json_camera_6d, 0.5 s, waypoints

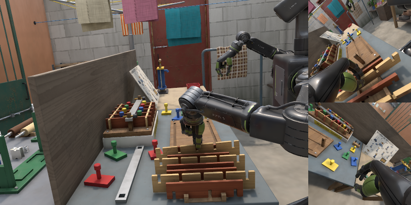R 407 -165 1449, 9 97 24, -96 3 27, 15, tips 15 32 124, 24 62 126, 6 62 126, -10 40 66, -22 39 60. L 152 144 871, 10 95 31, -7 32 -95, 3, tips 15 -38 124, 23 -56 125, 6 -55 126, -10 -40 60, -21 -39 55. Base. Camera 436, -9 -97 -24
{"right": {"position": [0.407, -0.165, 1.449], "rotation": [-0.257, 0.252, -0.933, -0.962, 0.027, 0.272], "gripper": 0.015, "thumb": [0.015, 0.032, 0.124], "index": [0.024, 0.062, 0.126], "middle": [0.006, 0.062, 0.126], "ring": [-0.010, 0.040, 0.066], "little": [-0.022, 0.039, 0.060]}, "left": {"position": [0.152, 0.144, 0.871], "rotation": [0.993, -0.071, -0.098, -0.070, 0.317, -0.946], "gripper": 0.003, "thumb": [0.015, -0.038, 0.124], "index": [0.023, -0.056, 0.125], "middle": [0.006, -0.055, 0.126], "ring": [-0.010, -0.040, 0.060], "little": [-0.021, -0.039, 0.055]}, "base": [0.000, 0.000, 0.000]}

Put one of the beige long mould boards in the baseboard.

{"right": {"position": [0.407, -0.165, 1.449], "rotation": [-0.257, 0.252, -0.933, -0.962, 0.028, 0.272], "gripper": 0.015, "thumb": [0.015, 0.032, 0.124], "index": [0.024, 0.062, 0.126], "middle": [0.006, 0.062, 0.126], "ring": [-0.010, 0.041, 0.066], "little": [-0.021, 0.039, 0.060]}, "left": {"position": [0.144, 0.034, 0.866], "rotation": [0.994, -0.108, 0.032, 0.064, 0.306, -0.950], "gripper": 0.000, "thumb": [0.017, -0.052, 0.119], "index": [0.023, -0.051, 0.122], "middle": [0.006, -0.047, 0.122], "ring": [-0.010, -0.041, 0.057], "little": [-0.021, -0.041, 0.051]}, "base": [0.000, 0.000, 0.000]}
